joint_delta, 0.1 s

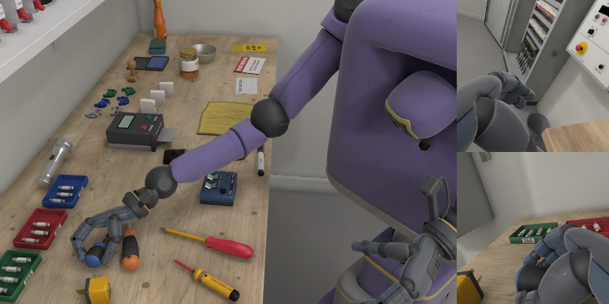R joints 33 15 -3 48 47 -14 28, 676 -342 921, 63 54 -56, 70 -70 10, 28, tips 15 18 105, 26 62 106, 7 62 106. L joints 3 13 -36 134 -14 -75 107, 413 73 1070, 49 -71 -51, -74 -64 20, 83, tips 17 11 104, 26 -92 107, 7 -92 107. Torso joints 469. Camera 804 256 1574, -50 -64 -58, -78 62 0

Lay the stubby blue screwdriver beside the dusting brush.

R482484552568417446544485t504524493i500483494m500491497 L500500500501500500500500
